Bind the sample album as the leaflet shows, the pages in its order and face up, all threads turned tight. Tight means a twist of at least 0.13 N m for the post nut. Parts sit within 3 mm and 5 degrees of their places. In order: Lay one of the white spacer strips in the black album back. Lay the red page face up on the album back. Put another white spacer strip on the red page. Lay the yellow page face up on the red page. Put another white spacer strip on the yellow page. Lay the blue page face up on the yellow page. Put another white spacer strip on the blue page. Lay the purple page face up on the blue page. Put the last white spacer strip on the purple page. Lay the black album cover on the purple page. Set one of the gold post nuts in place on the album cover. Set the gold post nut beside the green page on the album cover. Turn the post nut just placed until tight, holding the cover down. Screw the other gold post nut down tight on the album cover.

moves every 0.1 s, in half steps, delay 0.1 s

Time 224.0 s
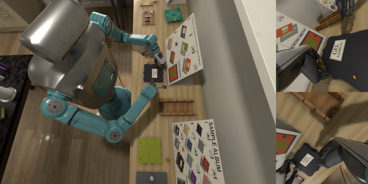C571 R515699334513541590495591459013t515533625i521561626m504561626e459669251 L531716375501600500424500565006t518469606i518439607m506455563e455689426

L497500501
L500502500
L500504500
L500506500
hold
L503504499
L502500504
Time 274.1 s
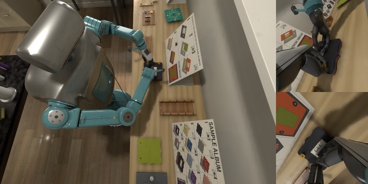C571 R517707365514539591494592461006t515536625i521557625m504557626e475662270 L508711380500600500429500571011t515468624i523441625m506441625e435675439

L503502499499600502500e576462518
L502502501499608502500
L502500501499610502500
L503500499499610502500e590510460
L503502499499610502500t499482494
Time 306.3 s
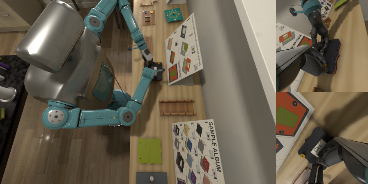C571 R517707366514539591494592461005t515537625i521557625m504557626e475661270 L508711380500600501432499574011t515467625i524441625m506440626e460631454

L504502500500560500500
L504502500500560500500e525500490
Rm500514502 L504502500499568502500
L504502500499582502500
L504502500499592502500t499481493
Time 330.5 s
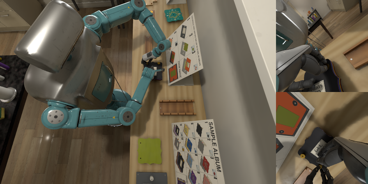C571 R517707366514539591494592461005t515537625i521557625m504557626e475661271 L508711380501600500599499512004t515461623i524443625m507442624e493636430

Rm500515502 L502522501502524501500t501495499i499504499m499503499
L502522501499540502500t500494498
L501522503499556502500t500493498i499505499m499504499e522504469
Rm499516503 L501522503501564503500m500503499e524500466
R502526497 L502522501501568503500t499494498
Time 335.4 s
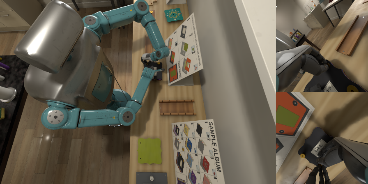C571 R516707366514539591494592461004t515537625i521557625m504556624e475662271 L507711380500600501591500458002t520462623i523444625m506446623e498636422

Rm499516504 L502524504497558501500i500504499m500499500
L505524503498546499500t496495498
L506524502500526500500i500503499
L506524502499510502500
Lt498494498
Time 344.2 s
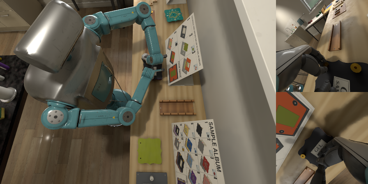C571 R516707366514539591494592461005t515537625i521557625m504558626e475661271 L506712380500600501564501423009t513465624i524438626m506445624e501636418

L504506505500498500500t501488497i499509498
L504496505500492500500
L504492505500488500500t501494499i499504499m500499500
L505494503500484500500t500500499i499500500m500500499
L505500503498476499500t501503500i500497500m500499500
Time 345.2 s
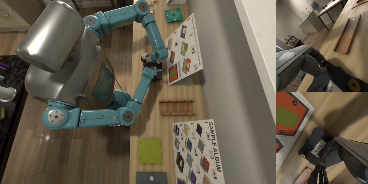C571 R517707366514539591494592461004t515537625i521557625m504556625e475662271 L507711380500600501590500457014t512467624i524435626m506442624e498636422

L503502502500430500500t502501501i500501500m500496501e477496533
L503502502498444499500m500496501
Rm500517503 L504502500498462499500i500501500
L502504501499482502500t501500500i500501500
Lt501494500i500505500m500505500
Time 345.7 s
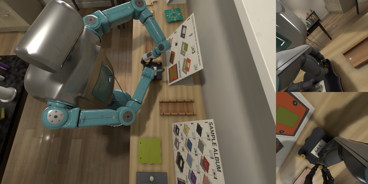C571 R517707366514539591494592461004t515537625i521557625m504556625e475661271 L507711380501600501599499511019t514470625i524435626m506437625e493636429

Rm500517504 Li500505500m500505500
Lt501498500i500506500
Lt501494498i499502499m500501499
Lt501493498
Lt501490498i499504499m500503499
Lt501491498
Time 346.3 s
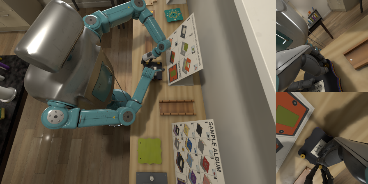C571 R516707366514539591494592461005t515537625i521557625m504558626e475661271 L507711380500600501599500513012t515467624i523439625m506440625e493636430

hold
Rm500515502 L502508501
L502518501
L502520501500508500500
L502518501500524500500
L501518503502542501500i499505498
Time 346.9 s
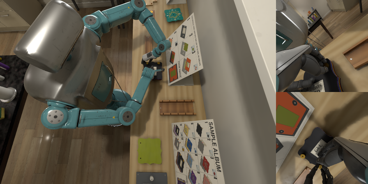C571 R516707366514539591494592461004t515537625i521557625m504557625e475661271 L508711380501600500599499511011t515467625i524439626m506442625e493636429

Rm499516503 L501514503502556501500t501489497i499506498
L501514503500564500500e522500469
L500514504500568500500t499489497e522496469
Rm499516502 L501514506502568501500i499507498
L502514504501568503500t497488496
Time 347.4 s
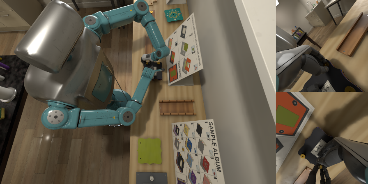C571 R516707366514539591494592461004t515537625i521557625m504557625e475662271 L507712380501600500593499463011t517467625i524438626m506443624e498636422

L502514504499562502500t496488496
L501514503500552500500t494488496
L501514503500536500500t493487496i499508498m500502499
L502514504499518502500t492486495
Rm499517504 Lt491486495
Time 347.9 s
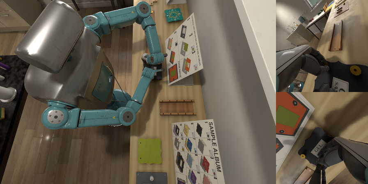C571 R516707366514539591494592461004t515537625i521557625m504556624e475662271 L507712380501600501566500425011t520467625i523438626m506443624e501636418

hold
L502514504500502500500
hold
Rm500516503
Rm500516502 L502512504
L502502501499496502500t499485496m500505498
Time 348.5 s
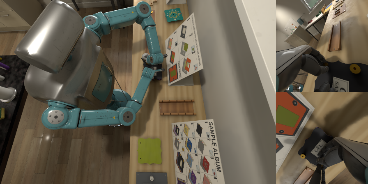C571 R516707366514539591494592461005t515537625i521557625m504557626e475662271 L507712380501600501564500423011t518466624i524439626m506442625e501636418

L502494501499490502500t500489497i499506498m500504498
L501492503500486500500t500496499i500502499m500501499
L502494501500482500500t500501500i499500500m500499500
L502500501500472500500t500502500i500498500m500498500
L504504500500458500500t500504500i500496500m500497500
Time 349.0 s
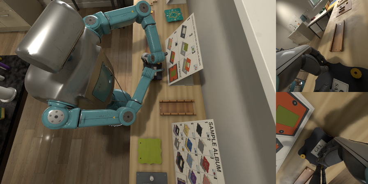C571 R516707366514539591494592461004t515537625i521557625m504557625e475662271 L507710380500600501572500430008t518465624i524440625m506443624e500635419

L504504500500442500500t500504500i500496500m500497500e489500517
L503504502499432502500t500504500m500496500
Rm500517503 L504502500498426499500t500502500m500497501
L504502500498426499500t499501500m500497501
L503502502500436500500t498500500
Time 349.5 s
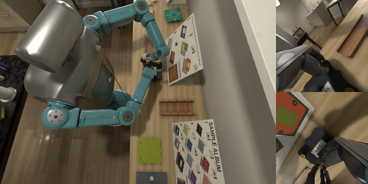C571 R516707366514539591494592461004t515537625i521557625m504557625e475661271 L507711380500600501597500476019t517471624i523435626m506438624e497636424

L503502502500452500500m501499500e485494524
L503504502500474500500i500501500
Lt499497500i500503500m501502500
L502504501499498502500t499495500i500506500m500504500
Li500506500m500504500
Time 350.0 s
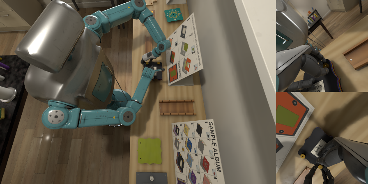C571 R516707366514539591494592461004t515537625i521557625m504557625e475662271 L507711380500600501599499513019t515470624i523436626m507436625e493636430

Lt500499500i500501500m499500500
Rm499517504 Lt501491497i499504498m500502499
Lt502483494i499508497m499506497
Rm499516503 Li499508497
Lt501490497i499506498m500503499
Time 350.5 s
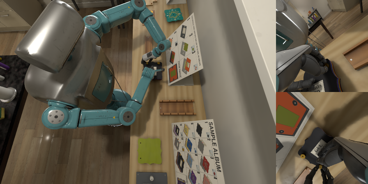C571 R516707366514539591494592461005t515537625i521557625m504558627e475661271 L507711380500600501599500513005t516462623i524441625m506442624e493636430

Lt500496499i499503499
Lt501494498
Rm500515502 Lt501493498i500503499m500503499
L503514502t501492497
Rm500515502 L503522502500504500500t501491497i499504499
L502522501500518500500t501490496m500504498
L502522501500532500500t501489496i499505499
Rm499515503 L502522501500548500500m500504498
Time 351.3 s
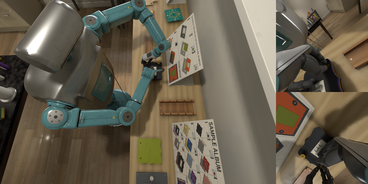C571 R516707366514539591494592461004t515537625i521557625m504557625e475662271 L507711380500600501600500508003t517461623i523443624m506442624e494636429

L501522503500562500500
R502528497 L501522503499568502500t499489496
L502524504499568502500e519504467
L502524504500568500500t497490496e517500470
L504524505500566500500t497491497i499504499m500501500e513500475
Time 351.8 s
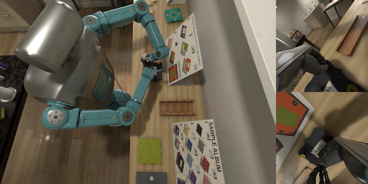C571 R516707366514539591494592461004t515537625i521557625m504557625e475661271 L507711380500600501591500458001t520461623i523443624m506445623e498636422

L504524505499556502500
L504524505499544502500m500499500
L505524503499528502500t497492497i500504499m500499500
hold
hold
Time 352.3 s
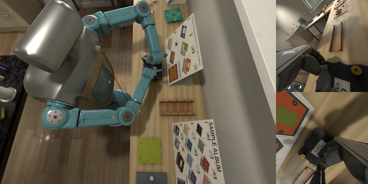C571 R516707366514539591494592461004t515537625i521557625m504557625e475661271 L507710380500600502564501424002t520461623i522443624m506446622e501635418

Lt497491497
Lt497490496i500505499m500501500
L505520503
L505514503
L505504503t497495498i501501500m500497501
Rm500515502 L503492502t497505500i501495500m500491502
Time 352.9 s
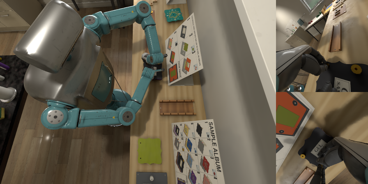C571 R516707366514539591494592461004t515537625i521557625m504557625e475661271 L507710380500600501564501423001t518461623i522443624m506446622e501635418

R500528496 L503480502t498512502i501491501m500487503
L502474501t499514503i501490501
R500526496 L503480499
L503488499
Rm499517503 L503494502500500500500
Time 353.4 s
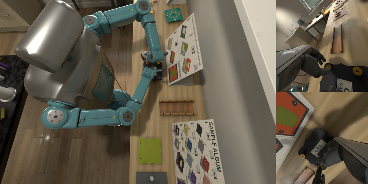C571 R516707366514539591494592461004t515537625i521557625m504556625e475661271 L507705380500600501563501423024t515473625i524433625m506433625e500632419

L503500502
hold
hold
Rm500517504
hold
Rm500517504
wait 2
L504502500500490500500i500501500
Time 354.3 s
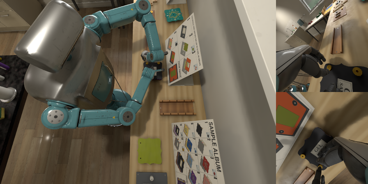C571 R516707366514539591494592461005t515537625i521557625m504558626e475661271 L507705380500600501563500423026t515473625i524433625m506433625e500632420

Rm499516502 L507502500500478500500
Rm499515502 L510502499500464500500
L512502500500450500500
L513502501500440500500e493498515
Rm500516502 L516502501497436501500
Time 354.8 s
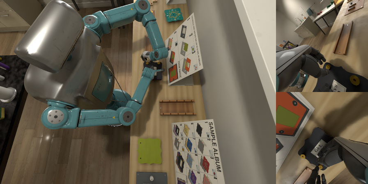C571 R517707366514539591494592461005t515537625i521557625m504557626e475661271 L509705380500600501584500446025t515474625i524433625m506433625e499633421

L519502500497434501500
L516502501500434500500
L514502500500434500500
L516502501500434500500
L518502502500436500500e480496528
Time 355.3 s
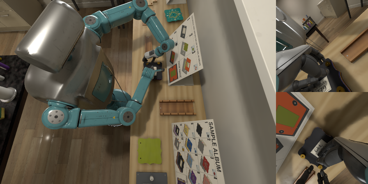C571 R516707366514539591494592461004t515537625i521557625m504556625e475662271 L512705380500600501600500503025t515474625i524433625m506433625e496634426

L516502501500436500500e476494530
L514502500498434499500e475496532
L513504501497434501500
Rm499518504 L516504501497436501500
L516502501500436500500
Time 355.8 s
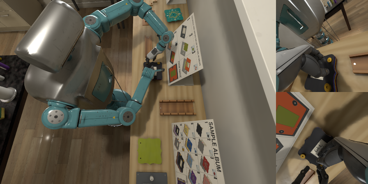C571 R516707366514539591494592461004t515537625i521557625m504556625e475661271 L516705380500600500580500560025t515474625i524433625m506433625e490633434

L516502501500434500500
L515504502500434500500
L516504501498434499500
L514504500498436499500e465486530
Rt499498500m500516502 L514504500500436500500
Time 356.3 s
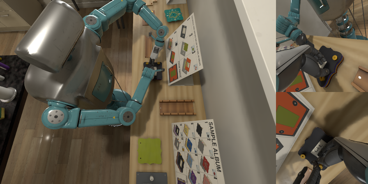C571 R517707366514539591494592461003t516539624i521557625m504557626e475661271 L519705380500600500532500595025t515474625i524433625m506434625e481633442

L516502501500434500500
Rt500499500 L516504501500434500500
L516504501498434499500
L516502501500434500500
L514502500500434500500
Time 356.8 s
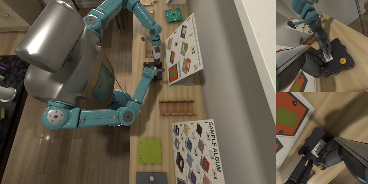C571 R516707366514539591494592461005t515537624i521557625m504557625e475661271 L523706380500600501473499596025t515474625i524433625m506433625e472630448

L514502500500434500500
L514502500497434501500
L514502500498434499500
Rm499517503 L516502501500434500500
L519500500500432500500
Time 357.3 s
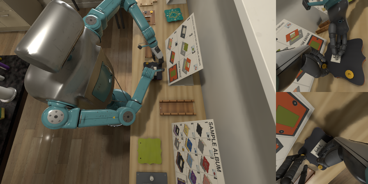C571 R516707366514539591494592461005t515537624i521557625m504557625e475661271 L526706380500600501423499564025t515474625i524433625m506433625e469630450

L519502500498434499500
L516504501499446497500
L512510500500458500500e524508485
L507516500500474500500
L504520500500488500500
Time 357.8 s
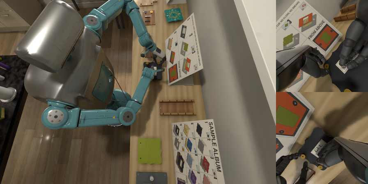C571 R517707366514539591494592461005t515537624i521557625m504557625e475661271 L529707380500600500402500521025t515474625i524433625m506433625e474633447

L502522501
Rm500518503 L503518502
L503514499
L503510499
hold
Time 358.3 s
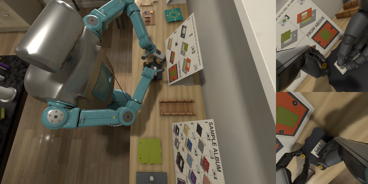C571 R516707366514539591494592461005t515537624i521557625m504557625e475661271 L529711380500600500402500518025t515474625i524433625m506433625e475635446

hold
L502502501
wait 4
L502504501
Rm499518503 L502506501
hold
hold
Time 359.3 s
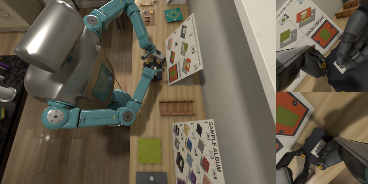C571 R517707366514539591494592461005t515537624i521557625m504557625e475661271 L529712380500600500402500518025t515474625i524433625m506433625e475635446

hold
L504500500t500496500i500503500m500503500
Lt500493500i500505500m500505500
Li500505500m500505500
Lt500494500i500505500m500505500
Lt500499500i500505500m500505500
Lt500495498i499502499m500502499
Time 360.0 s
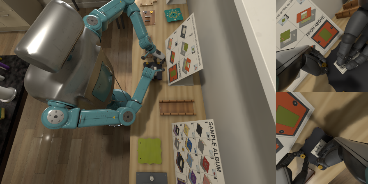C571 R517707366514539591494592461005t515537624i521557625m504557625e475661271 L529711380500600500402500518015t515468625i524439626m506438626e476635446

Lt501488496i499504498m500504497
Lt502481493i498507497m500507496
Lt502480493i498508497m500509496
hold
Lt501482494i499509497
hold
Rm500518503
hold
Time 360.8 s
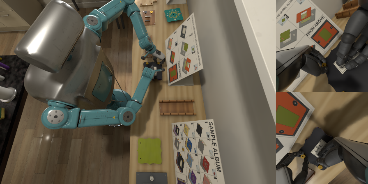C571 R517707366514539591494592461005t515537624i521557625m504557625e475661271 L529712380500600500402500518012t516466624i524440625m506439625e476635446

L502502501500514500500
Rm500517503 L502502501500540500500
L502502501500558500500
L502502501499562502500
L502502501499562502500e501476503
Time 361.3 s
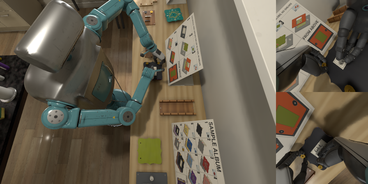C571 R516707366514539591494592461005t515537624i521557625m504557626e475661271 L529712380500600500409500542012t516466624i524440625m506439625e473634447

L500502500500562500500
L501502498500560500500
L503502499502556501500
Rm499517503 L502502501502554501500
L503502499500558500500e514514490
